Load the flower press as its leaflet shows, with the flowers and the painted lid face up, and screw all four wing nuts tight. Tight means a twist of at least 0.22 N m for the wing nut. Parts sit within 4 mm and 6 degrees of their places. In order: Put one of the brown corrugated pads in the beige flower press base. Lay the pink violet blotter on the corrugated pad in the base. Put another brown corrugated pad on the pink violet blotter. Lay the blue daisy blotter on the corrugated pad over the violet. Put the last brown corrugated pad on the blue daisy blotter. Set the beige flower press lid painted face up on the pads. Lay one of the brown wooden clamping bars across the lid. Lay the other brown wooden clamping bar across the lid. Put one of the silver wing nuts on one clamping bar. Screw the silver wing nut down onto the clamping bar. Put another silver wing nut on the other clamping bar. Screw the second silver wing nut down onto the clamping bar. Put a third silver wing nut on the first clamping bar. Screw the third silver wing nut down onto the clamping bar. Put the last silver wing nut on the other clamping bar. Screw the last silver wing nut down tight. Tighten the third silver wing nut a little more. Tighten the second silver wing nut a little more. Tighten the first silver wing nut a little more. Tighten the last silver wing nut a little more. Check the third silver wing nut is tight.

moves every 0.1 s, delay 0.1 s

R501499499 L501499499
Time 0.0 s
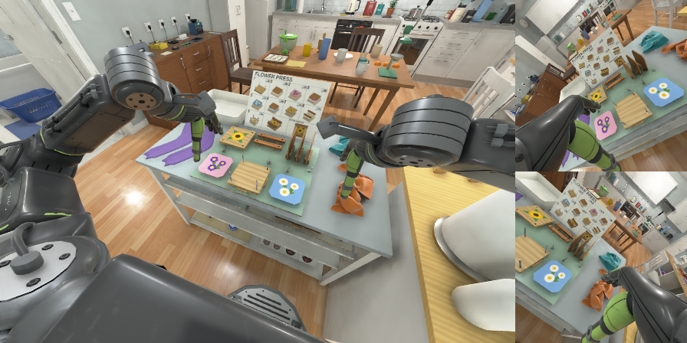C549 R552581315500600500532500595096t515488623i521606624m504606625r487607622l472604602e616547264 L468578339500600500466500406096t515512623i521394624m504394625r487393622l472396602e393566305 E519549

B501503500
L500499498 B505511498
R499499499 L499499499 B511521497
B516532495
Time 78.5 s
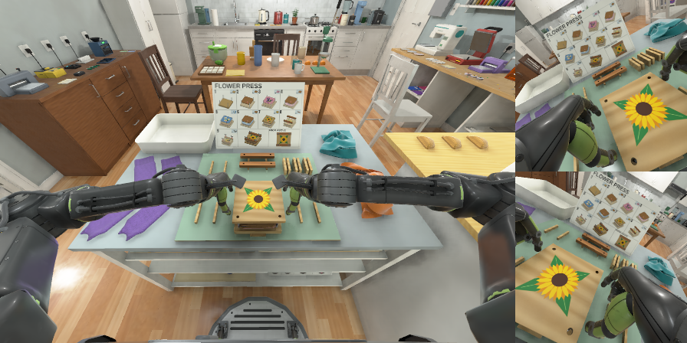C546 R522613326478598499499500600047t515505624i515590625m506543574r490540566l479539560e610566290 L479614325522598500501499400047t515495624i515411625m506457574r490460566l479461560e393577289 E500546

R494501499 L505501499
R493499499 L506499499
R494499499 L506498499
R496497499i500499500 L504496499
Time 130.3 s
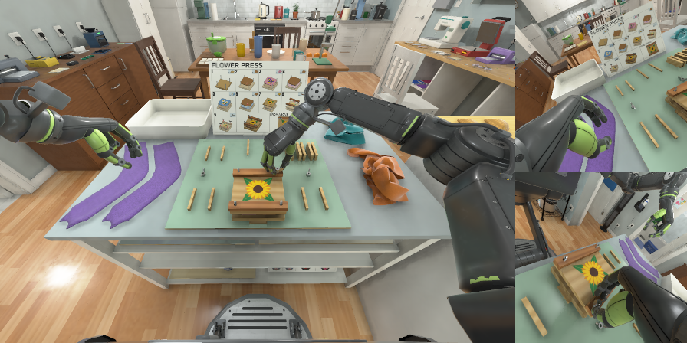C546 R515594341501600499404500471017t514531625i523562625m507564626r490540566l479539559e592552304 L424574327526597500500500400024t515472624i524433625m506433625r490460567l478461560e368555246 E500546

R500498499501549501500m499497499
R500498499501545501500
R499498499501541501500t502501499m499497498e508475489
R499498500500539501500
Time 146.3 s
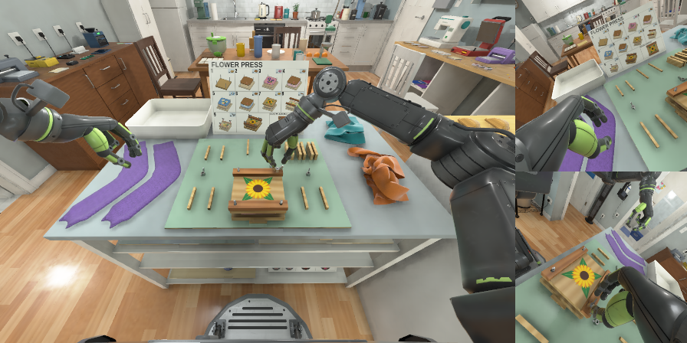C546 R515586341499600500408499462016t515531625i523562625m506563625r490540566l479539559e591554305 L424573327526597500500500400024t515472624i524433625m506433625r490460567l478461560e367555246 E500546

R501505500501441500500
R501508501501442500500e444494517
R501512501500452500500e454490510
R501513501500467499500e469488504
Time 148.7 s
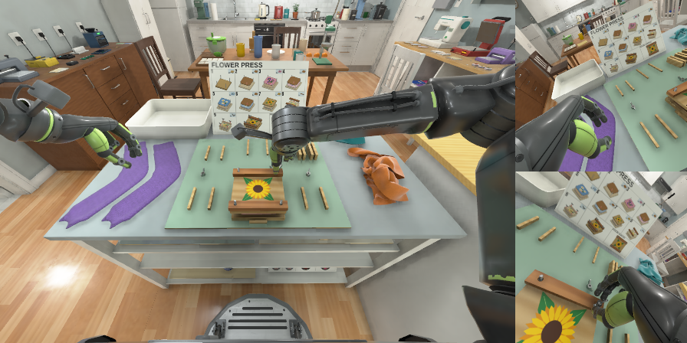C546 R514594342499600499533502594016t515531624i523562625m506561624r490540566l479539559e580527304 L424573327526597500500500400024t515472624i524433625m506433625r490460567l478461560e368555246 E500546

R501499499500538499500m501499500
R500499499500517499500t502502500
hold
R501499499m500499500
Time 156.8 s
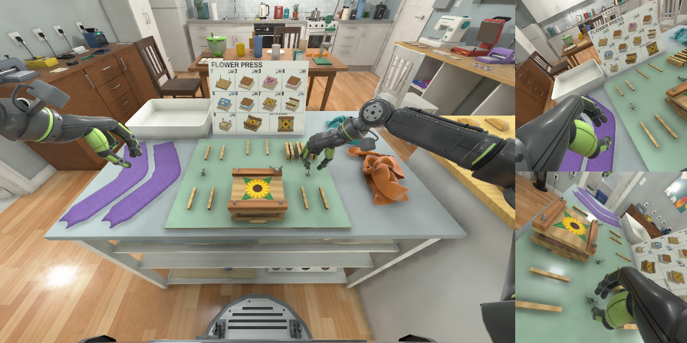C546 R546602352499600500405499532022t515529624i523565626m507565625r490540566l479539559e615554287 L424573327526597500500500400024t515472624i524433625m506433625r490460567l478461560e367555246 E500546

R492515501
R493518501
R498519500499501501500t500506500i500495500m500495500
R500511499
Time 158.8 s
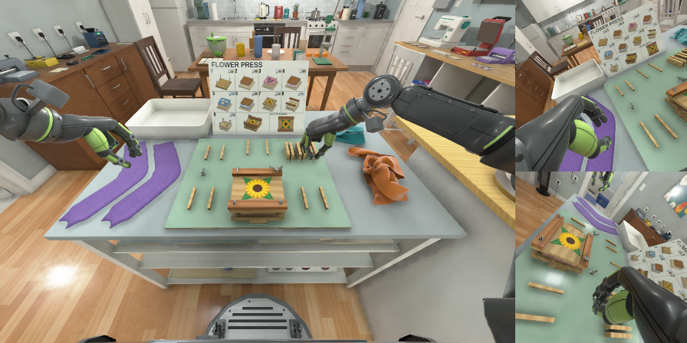C546 R541584349499600500403499525006t515536625i524555625m506558625r490541560l479541554e613546288 L424573327526597500500500400024t515472624i524433625m506433625r490460567l478461560e367555246 E500546

R468492455500475500500e495498505
R463500449499472500500t501508498r500501499e493500507
R463500449499472500500i499497499l500500499e490501510
R465500451500474500500t501509498m500495498r500501498e487500512
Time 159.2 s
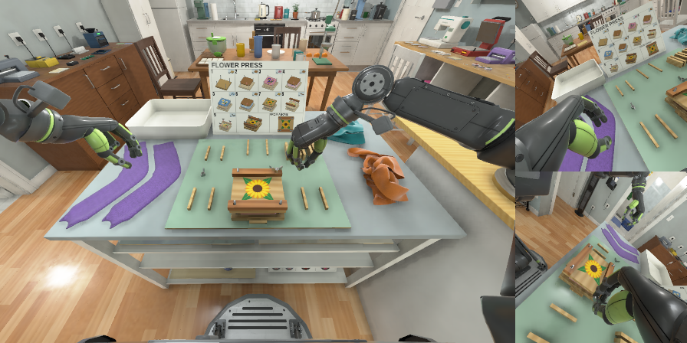C546 R526583328500600500401500486005t515536625i524555625m506558625r490542559l479541554e610545291 L424573327526597499500499400024t515472624i524433625m506433625r490460567l478461560e367555246 E500546

R469500457500477501500l500500499e485500513
R477502466499482501500l500500499e487500511
R484505475499486500500e490502509
R491512486500492500500
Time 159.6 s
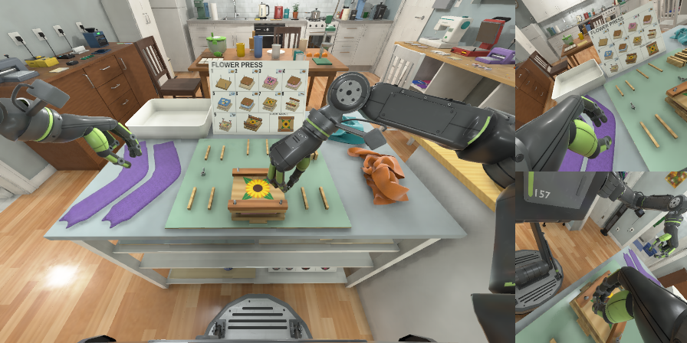C546 R516584313500600500409500458005t515536625i524555625m507558626r490542558l478541553e604545296 L424573327526597500500500400024t515472624i524433625m506433625r490460567l478461560e368555246 E500546

R497516494
R501511498
hold
hold
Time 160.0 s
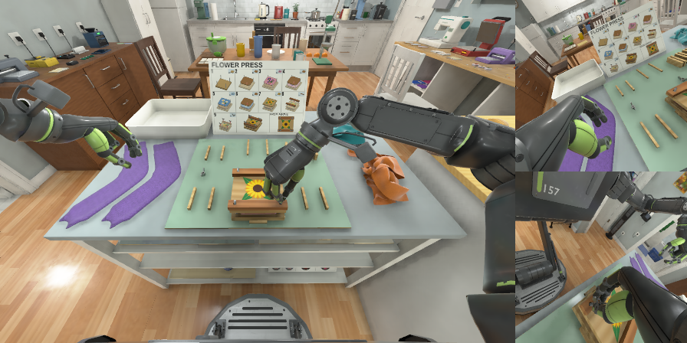C546 R515589312500600500410500456005t515536625i524555625m507558626r490542558l478541553e604548296 L424573327526597500500500400024t515472624i524433625m506433625r490460567l478461560e368555246 E500546

hold
R501502499
R502504499499500500500
R502506499
R502507499
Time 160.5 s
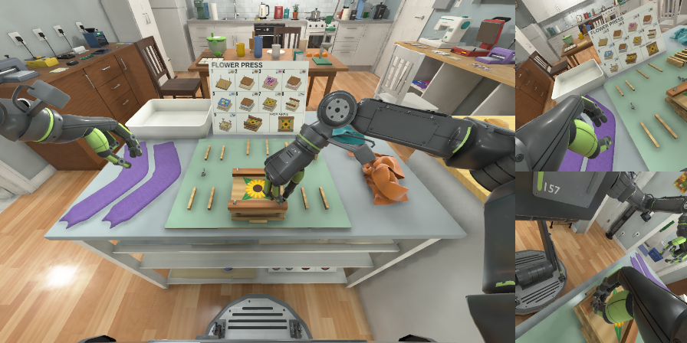C546 R515590312500600499410499456005t515536625i524555625m507558626r490542558l478541553e604549296 L424573327526597500500500400024t515472624i524433625m506433625r490460567l478461560e368555246 E500546

R501508499
R501508499
R500504499t500506498m499496498
R500501500l501500501
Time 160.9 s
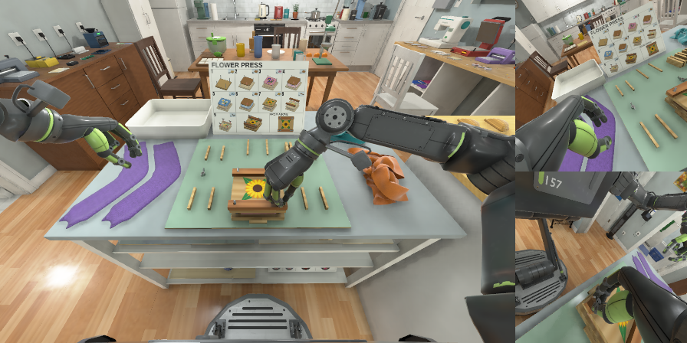C546 R515593312500600499410499456005t516536625i524555625m506557625r490542558l478541553e604550296 L424573327526597500500500400024t515472624i524433625m506433625r490460567l478461560e367555246 E500546

Rt500508498
Rt500509497m500497499
Rl500500499
hold
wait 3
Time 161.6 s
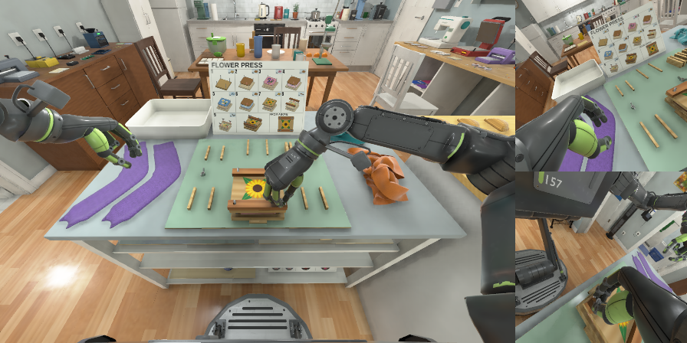C546 R515593312500600499410499456005t516536625i524555625m506557625r490542558l479541552e604551296 L424573327526597500500500400024t515472624i524433625m506433625r490460567l478461560e367555246 E500546

R500498498t499505498i499498499m500498499
R501497496t500501500i500499500m500499500
Rt500498500i500502500m500502500
R501498498500503500500t501496500i500505500m500504500
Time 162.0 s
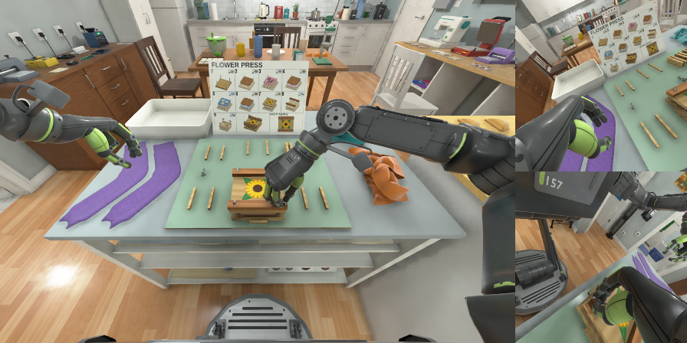C546 R515593311500600499410499456007t515534625i524555625m506558625r490542558l479541552e605550296 L424573327526597499500499400024t515472624i524433625m506433625r490460567l478461560e368555246 E500546

R500498498500521500500t501496500i500506500m500505500e512491489
R500499499501540500500m500503500
R500499499501545500500t500499500i500504500r500500502l500499503e517477480
R499498499500542500500r500500504l500499504
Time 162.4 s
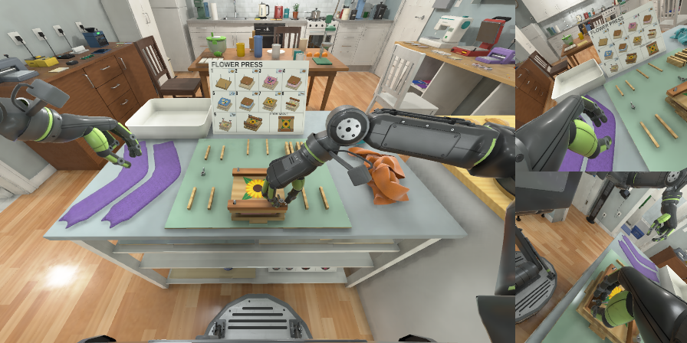C546 R515593311500600499400500494016t516531625i524560625m506562625r490542558l479541552e609547292 L424573327526597499500499400024t515472624i524433625m506433625r490460567l478461560e368555246 E500546

R499499499500540500500t499500500r500499504l500499503
R499499499500540501500r499500503l500500502
R499499500500539501500l500500502e492477500
R500500500500540500500t501501499r500500502
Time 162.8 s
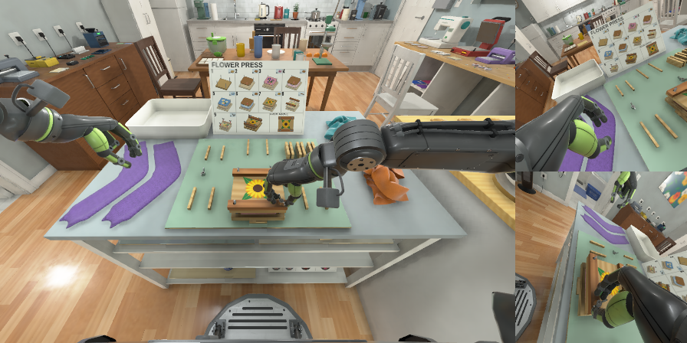C546 R514593311500600499418501557018t514530625i524562625m506563625r490542563l478540557e610535288 L424573327526597500500500400024t515472624i524433625m506433625r490460567l478461560e367555246 E500546

R500499501500542499500t501502499
R499499501500545500500t502502499l501500501e467481520
R499499501500548500500r500499501
R500499501500551500500e447479524
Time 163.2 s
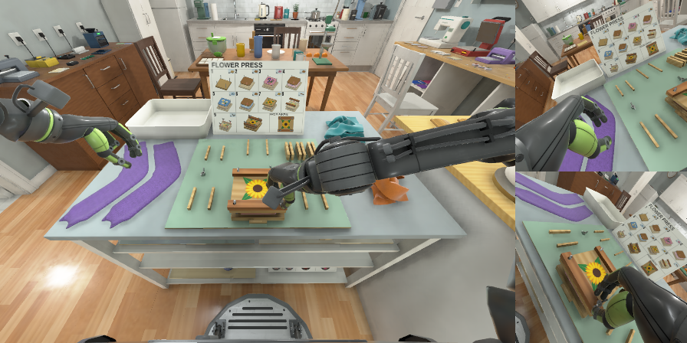C546 R514594312500600499461501592018t514530624i524562625m506563626r490541564l479540558e602529293 L424573327526597500500500400024t515472624i524433625m506433625r490460567l478461560e367555246 E500546

R500499502500553499500m500498499
R500499502500553499500e443486518
R500499501500552499500r500500501l500499501
R501496500500536499500t502505499i499498499m500498499e463483502
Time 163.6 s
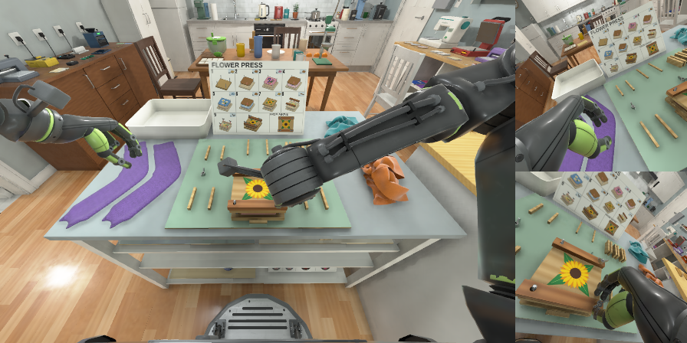C546 R514593313500600500545500589017t514530624i524563625m506562625r490541565l479539559e575521303 L424573327526597500500500400024t515472624i524433625m506433625r490460567l478461560e368555246 E500546

R500491499499497499500t502510498i499496499m500496499r500500498l500500498e498481490
R500487498499463500500t502514496i499494498m500494498r500500497e533494486
R502486497499447501500l501501497e557512485
R503488497500444501500t500494501i501504501m500504501r500500502l500500502e562520481
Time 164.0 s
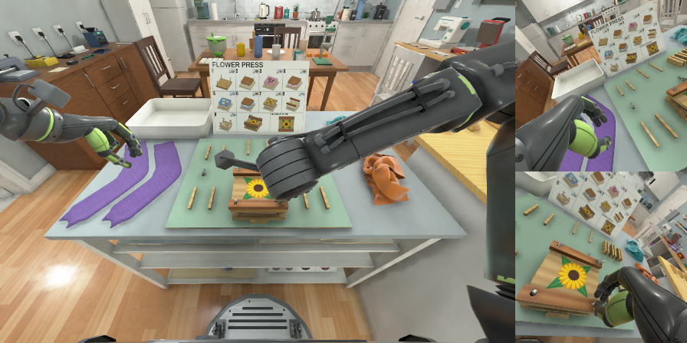C546 R514589312500600499511501599000t516542621i523557623m506557623r490540563l479539557e585519298 L424573327526597500500500400024t515472624i524433625m506433625r490460567l478461560e368555247 E500546

R502492497500446500500m500506502r500500502l500500502e558524479
R501494498500448500500t500490503r500500502e549525478
R501496498500452501500i500501501r500500502l500500501e538525480
R501498498500456501500t500499501e530522484
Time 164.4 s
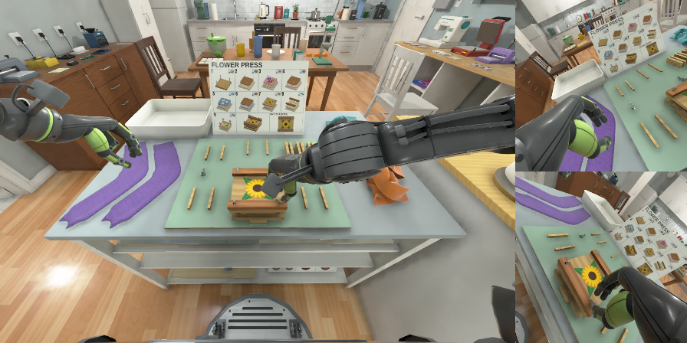C546 R514587311501600499438501579016t515531624i524563625m506562625r490540565l479539559e606529289 L424573327526597500500500400024t515472624i524433625m506433625r490460567l478461560e368555246 E500546

R502499499499458501500r500500501
R502499500499459501500
R502499500499460502500e506533505
R502499500500458501500e497546515
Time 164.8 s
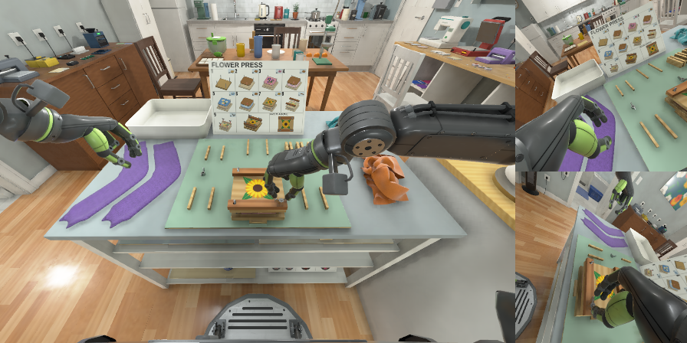C546 R514586311500600499404501529016t515531625i524562626m506562625r490540566l478539559e612539288 L424573327526597500500500400024t515472624i524433625m506433625r490460567l478461560e368555246 E500546

R503501500500452500500e488548521
R503501500499448501500
R502502500499444501500
R502503500500442500500
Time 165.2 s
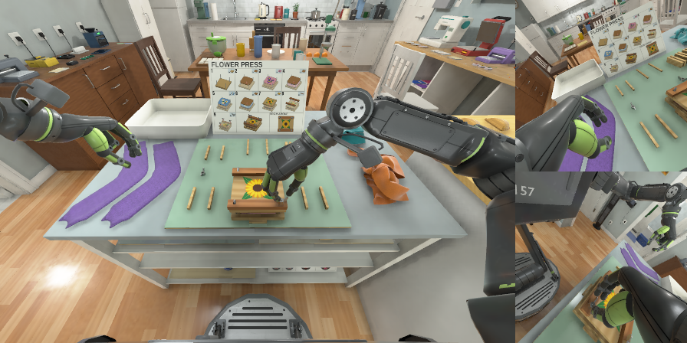C546 R515586311500600499411499455016t515531625i524562626m506562625r490540566l478539559e603554297 L424573327526597500500500400024t515472624i524433625m506433625r490460567l478461560e367555246 E500546

R501506500501442500500e457504528
R501508500500445500500e459500523
R502511500500456500500e465501517
R502513500500475499500
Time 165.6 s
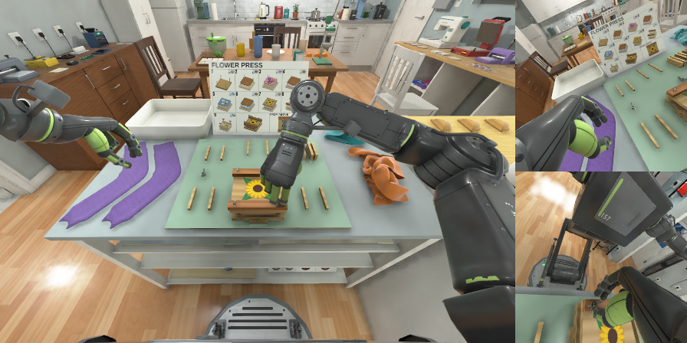C546 R516590311499600498468498405016t515531625i524562626m506562625r490540566l478539559e587557307 L424573327526597500500500400024t515472624i524433625m506433625r490460567l478461560e368555246 E500546

R501509499501509499500
R501504498501539499500
R501501498501552499500
R500500498500555499500
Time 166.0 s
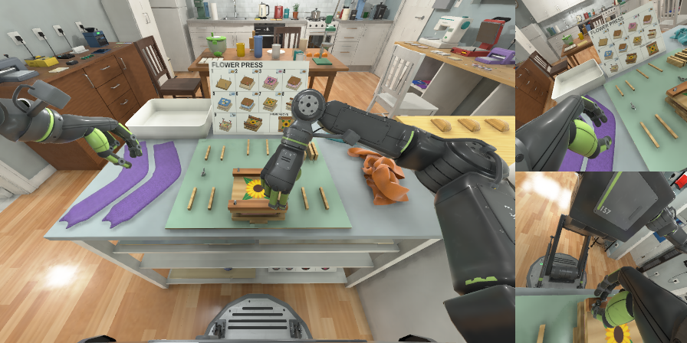C546 R515593311500600499433499425017t514531625i524562626m506564625r490540566l478539559e596559302 L424573327526597500500500400024t515472624i524433625m506433625r490460567l478461560e368555246 E500546

R499499498500555500500
R499499499501554500500m500498500e534489474
R499499499501551500500
R499499499500548501500t502501499
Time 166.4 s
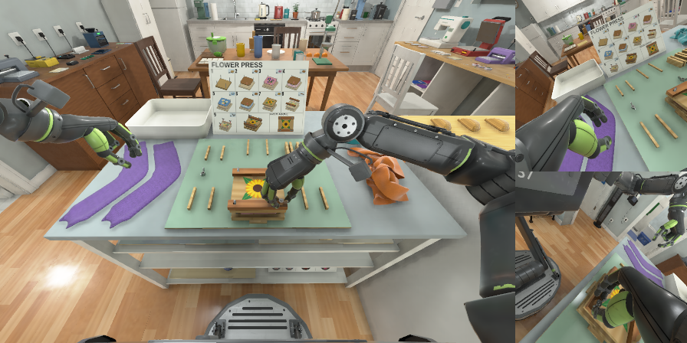C546 R515593311501600499400501494018t514530625i524562626m507563626r490540566l478539559e609555292 L424573327526597499500499400024t515472624i524433625m506433625r490460567l478461560e368555246 E500546

R500499499500545501500
R500499499501543500500t502502499m500498499
R499499500501543500500t502502500e494480503
R499499500501544500500
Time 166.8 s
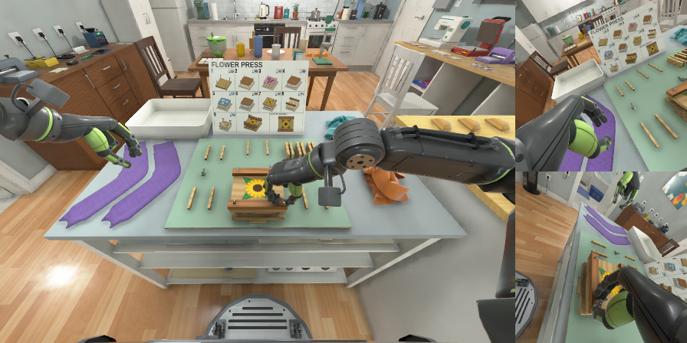C546 R514593311501600499417501556017t514531624i524562626m507563625r490540566l478539559e611548290 L424573327526597500500500400024t515472624i524433625m506433625r490460567l478461560e367555246 E500546

R499499500501545500500t502502500m499497499
R499499500500548500500e466483525
R499499501500552500500
R499499501501554499500t502501500e445481530
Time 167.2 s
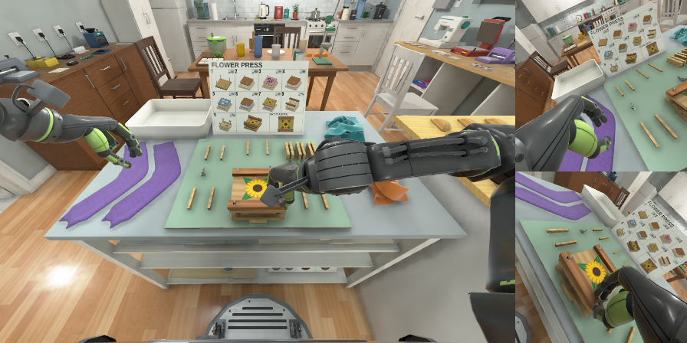C546 R514594312500600498464502593016t515532624i524562626m506563625r490540566l478539559e603544297 L424573327526597500500500400024t515472624i524433625m506433625r490460567l478461560e367555246 E500546

R499499501501554499500e441468522
R500498501501554499500e440450509
R501497501501554499500e442442497
R501497501501539499500e458458493
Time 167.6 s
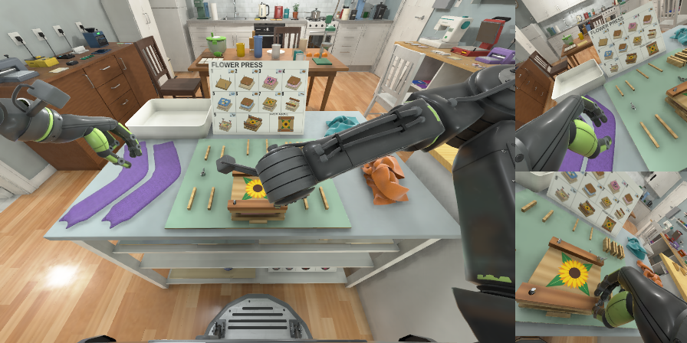C546 R514594312500600498550502586016t515531624i524562626m506562625r490540566l478539559e574524304 L424573327526597500500500400024t515472624i524433625m506433625r490460567l478461560e368555246 E500546

R501497500501518499500
Rt503501500m501498499
hold
Rt502501500
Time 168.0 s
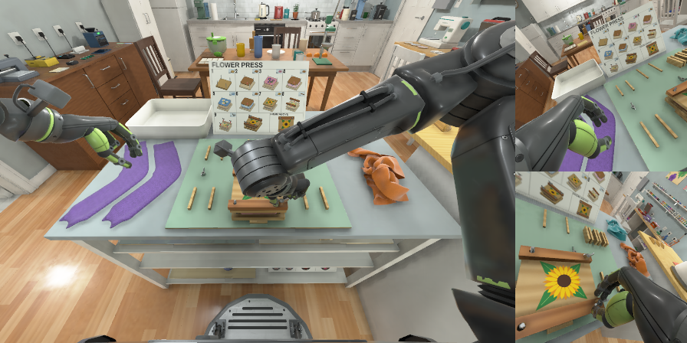C546 R514594313500600499563501577016t516531624i524562626m506562625r490540566l478539559e569520303 L424573327526597499500500400024t515472624i524433625m506433625r490460567l478461560e368555247 E500546

hold
Rt501502500
Rm499499500
Rt500502500
Rt500502499
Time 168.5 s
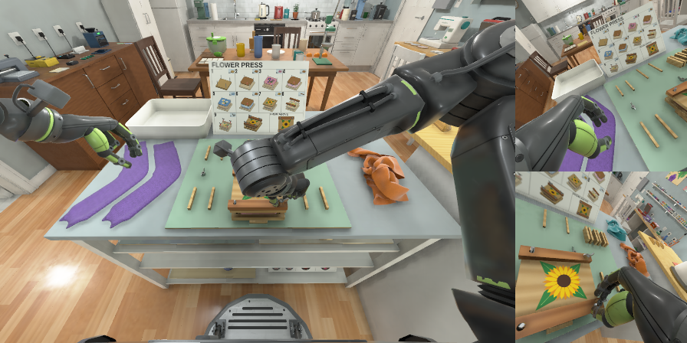C546 R514593313501600499563500577016t516531625i524562626m507562625r490540566l478539559e569520303 L424573327526597500500500400024t515472624i524433625m506433625r490460567l478461560e368555247 E500546

hold
hold
hold
hold
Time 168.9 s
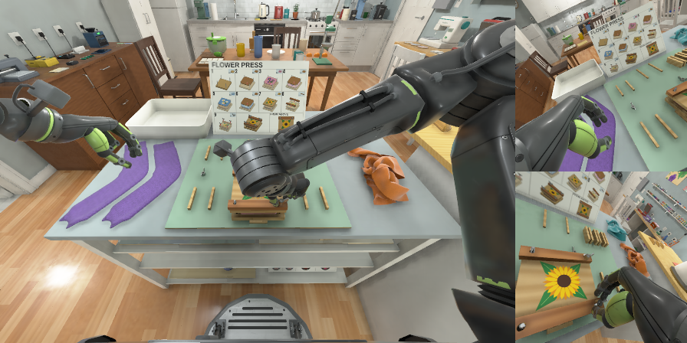C546 R514593313501600499563500577016t515531624i524562626m506562625r490540566l478539559e569520303 L424573327526597500500500400024t515472624i524433625m506433625r490460567l478461560e368555246 E500546

hold
R501493499500479500500
R501487499500457501500
R502485498500446501500m500501500e554502482
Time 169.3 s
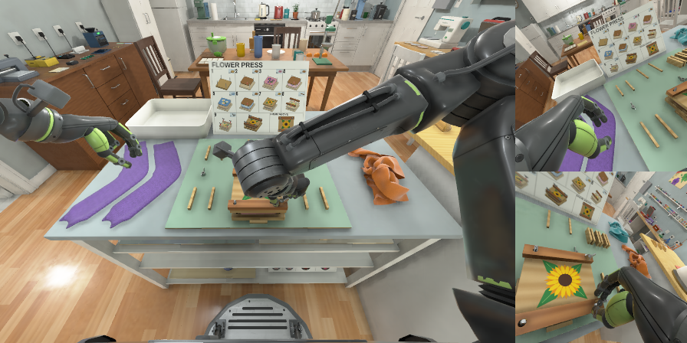C546 R514592313501600499545501589015t515532624i524562626m506561625r490540566l478539559e578520301 L424573327526597500500500400024t515472624i524433625m506433625r490460567l478461560e368555246 E500546

R502487497500444501500t500499500e559509478
R501490497500445501500e558517476
R501493498500447501500e552519474
R501496498500452501500t499499500e541519477
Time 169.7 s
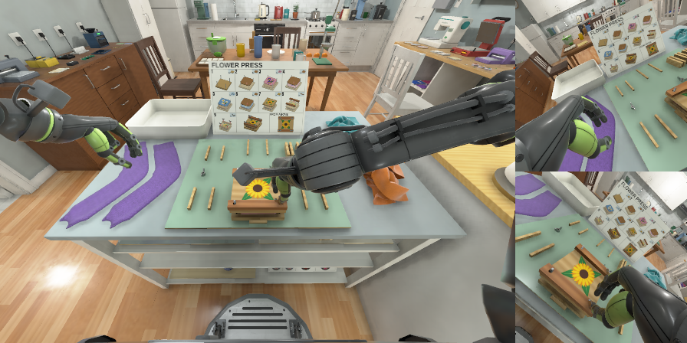C546 R514587312501600498467502594016t516532624i524562626m506562625r490540566l478539559e601525291 L424573327526597500500500400024t515472624i524433625m506433625r490460567l478461560e367555247 E500546

R501497498500456501500
R502499499500459501500
R502499500500460501500
R502499500500460501500e509527502
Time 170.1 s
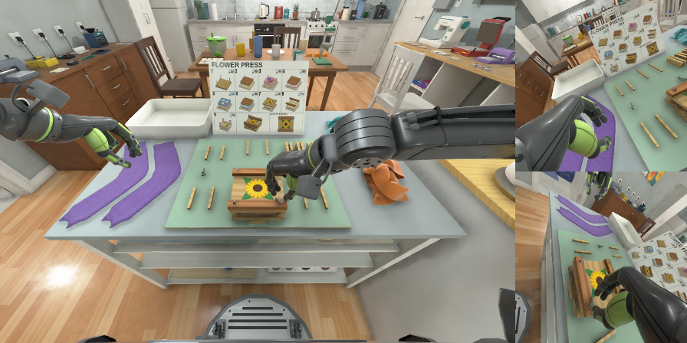C546 R514586311501600499416501555016t515531624i524562626m506562625r490540566l478539559e611533286 L424573327526597500500500400024t515472624i524433625m506433625r490460567l478461560e368555246 E500546

R502499500500459501500e502539511
R503501500500455501500e492550519
R503502500499450500500
R502502500500445500500
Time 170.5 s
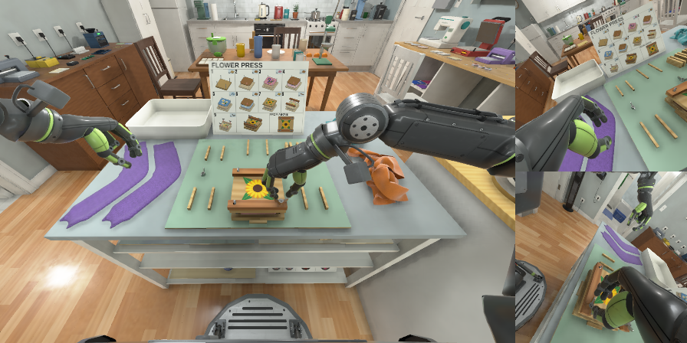C546 R515586311500600499400500493016t515531624i524562626m506562625r490540566l478539559e608551293 L424573327526597500500500400024t515472624i524433625m506433625r490460567l478461560e367555246 E500546

R501501500500442501500
R501505500500442501500
R501508502501443500500e455502526 Le500500501
R501511502501451499500e461499520
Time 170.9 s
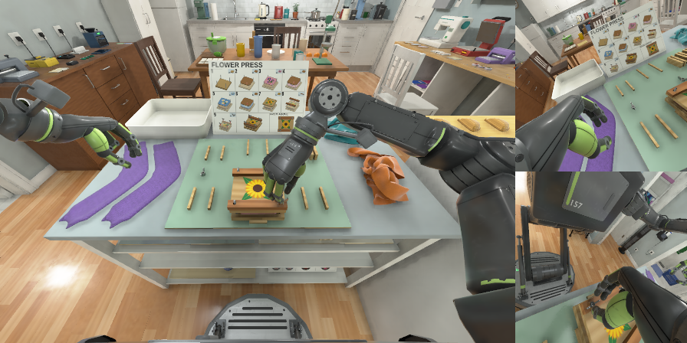C546 R515588312498600499439498421016t515531624i524562626m506562625r490540566l478539559e592556304 L424573327526597500500500400024t515472624i524433625m506433625r490460567l478461560e368555246 E500546

R501513500501465499500e471502513
R502511499501496499500e496502502
R502505499501530499500e523503489
R502501498500548499500e538505481
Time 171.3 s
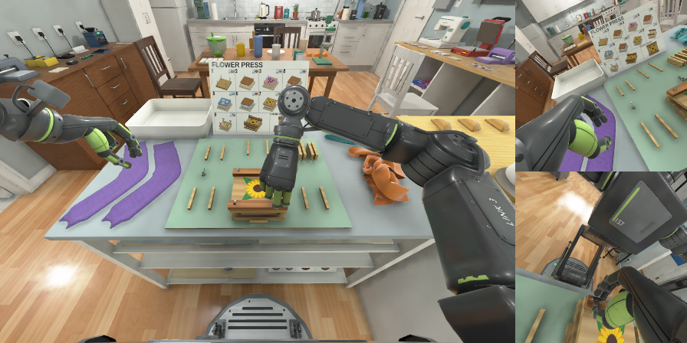C546 R515592312499600499470499405016t515531624i524562626m506562625r490540566l478539559e587556307 L424573327526597499500499400024t515472624i524433625m506433625r490460567l478461560e368555246 E500546

R501500497500553500500
R500500497500554500500
R499498499501555500500m500498500
R499499500501553500500m500497500e529486476
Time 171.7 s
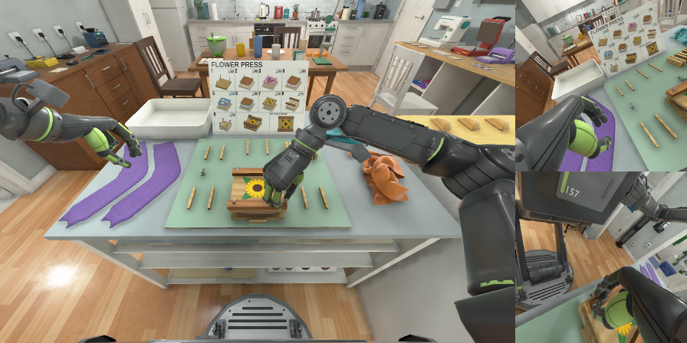C546 R515593311500600499409500459018t514531624i524562626m506564626r490540566l478539559e606556295 L424573327526597500500500400024t515472624i524433625m506433625r490460567l478461560e367555247 E500546

R499499500500549500500m500497499
R499499500500546501500m500497499
R499499500501543501500
R500498500501542500500m500497499e499481499
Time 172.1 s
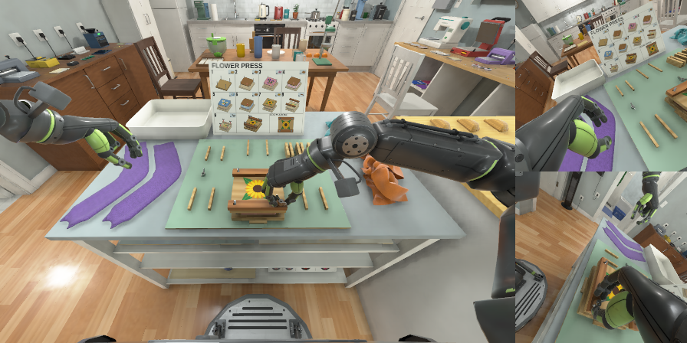C546 R514594311500600499404501530017t514530624i524562626m507563626r490540566l478539559e612551290 L424574327526597500500500400024t515472624i524433625m506433625r490460567l478461560e368555246 E500546

R500499500500543500500t501501501
R499499500500544500500e480483515
R499499501500546500500
R500499501500550500500t501502500m499497499e458481527
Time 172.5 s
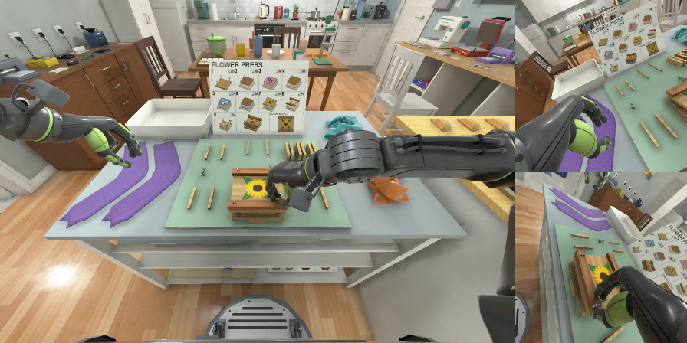C546 R514593312500600499441501581018t514530625i524562626m507563626r490540566l478539559e605543295 L424573327526597500500500400024t515472624i524433625m506433625r490460567l478461560e368555247 E500546

R500499501500554500500
R500499501500555499500t502502499e441480527
R499499501500554499500e440465517
R500499501500554499500t502503499m500498499e441450504
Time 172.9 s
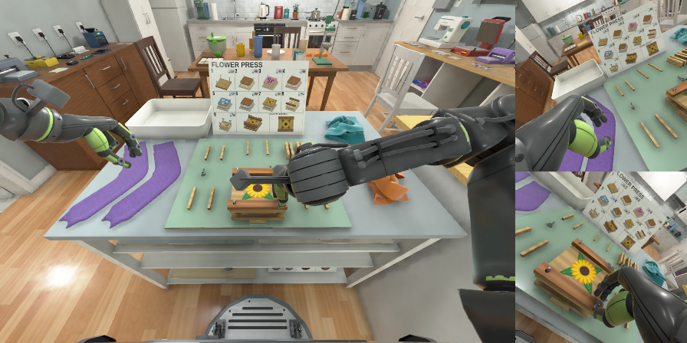C546 R514593312499600499506501600017t514530625i524562626m506562625r490540566l478539559e588537304 L424573327526597500500500400024t515472624i524433625m506433625r490460567l478461560e368555246 E500546

R501496500500538499500e456447491
R500491499500499499500t503502499e493464485
R500487498499463500500t503503499m500500499e533490484
R502486498499447500500m500501500e556511485
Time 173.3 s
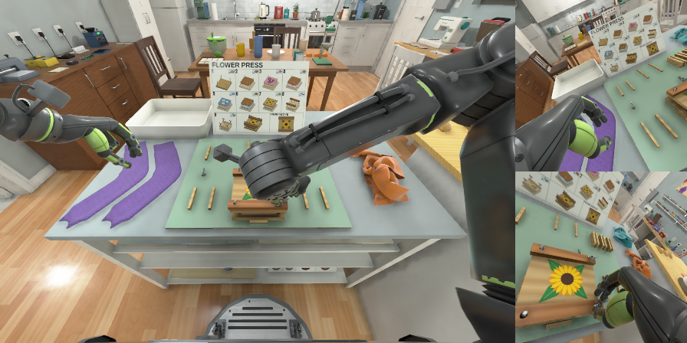C546 R514591313501600499540500592015t515531624i524562626m506560625r490540566l478539559e580519300 L424573327526597500500500400024t515472624i524433625m506433625r490460567l478461560e369555247 E500546

R503487498500444501500t501500500m500502501e562518480
R502491497500446501500t499499501
R501495497500448500500
R501497498500452500500t499499501
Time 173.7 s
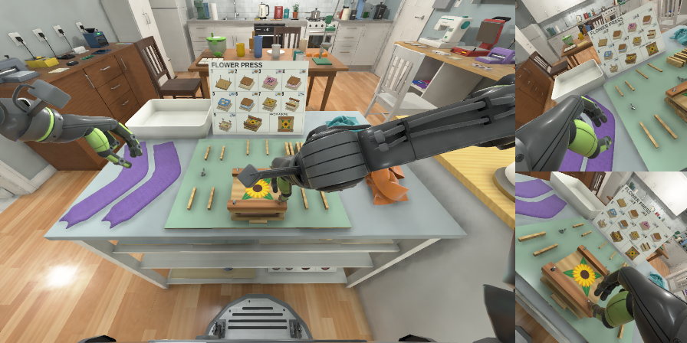C546 R514587312501600499462501592015t516532624i524562626m506562625r490540566l478539559e602528291 L424573327526597500500500400024t515472624i524433625m506433625r490460567l478461560e367555246 E500546

R501498498500456501500t499499500
R502498499499458501500
R502499499499459501500
R501499500499460502500e506530504
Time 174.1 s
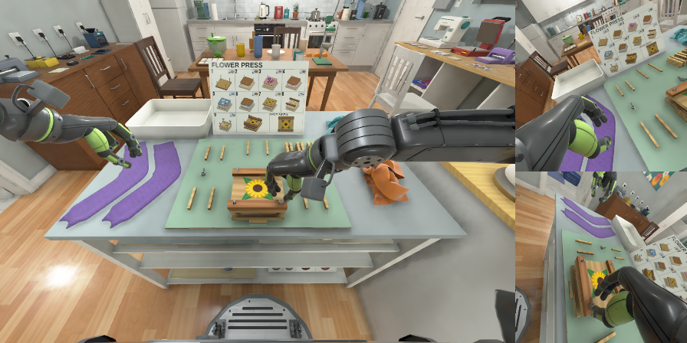C546 R514586311501600499413502550016t515531624i524562626m506562625r490540566l478539559e611536287 L424573327526597500500500400024t515472624i524433625m506433625r490460567l478461560e367555246 E500546

R502500500500457501500e497545514
R503501500500452500500e487548521
R503501500500448501500
R502502500500444501500
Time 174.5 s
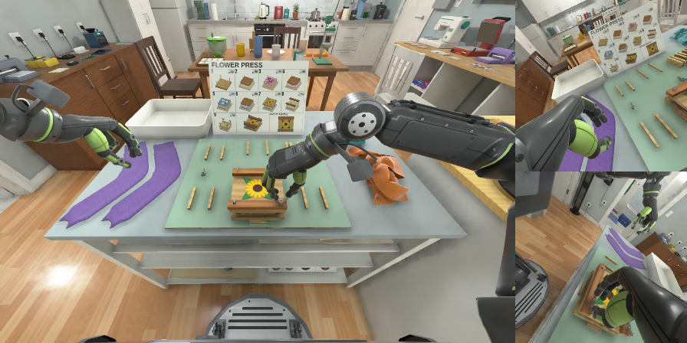C546 R515586311500600499401500485016t515531624i524562626m506562625r490540566l478539559e607554295 L424573327526597500500500400024t515472624i524433625m506433625r490460567l478461560e367555246 E500546

R501503500500442500500
R501506501500442500500e457503528
R501509502500445500500e456497525
R501511501500456499500
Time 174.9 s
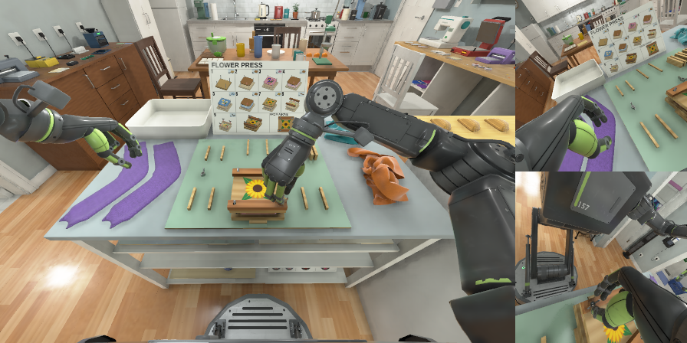C546 R515588312499600499437499422016t515531624i524562626m506562625r490540566l478539559e594557303 L424573327526597500500500400024t515472624i524433625m506433625r490460567l478461560e368555246 E500546

R501512500501475499500
R502512500501510498500
R503511500501539498500m501505504
R504510500500552498500m501508506
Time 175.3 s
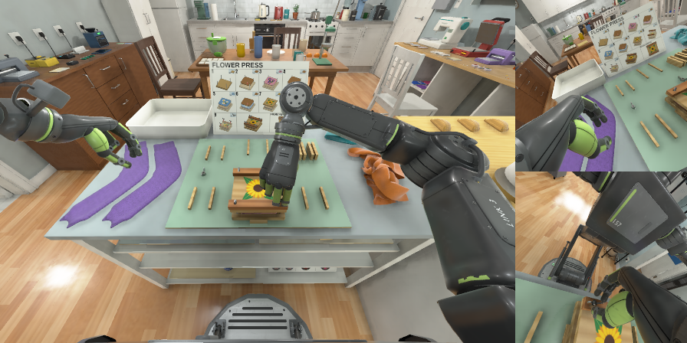C546 R515590312498600499458498409013t515531624i524562626m506556620r490540566l478539559e592558305 L424573327526597500500500400024t515472624i524433625m506433625r490460567l478461560e368555247 E500546

R504509499500555498500m501509507
R503510499499556497500m501510507
R502510499499555497500m501511508
R502510499499551498500m501512509e526487478
